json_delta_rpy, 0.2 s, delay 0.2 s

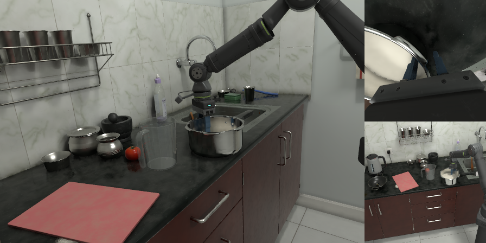R 565 -328 205, 0 3 -100, 20 -98 -3, 40. Camera 769 630 528, -12 -95 -28, -99 15 -8

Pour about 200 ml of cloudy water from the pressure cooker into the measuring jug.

{"arm": {"grip": 0.00}}
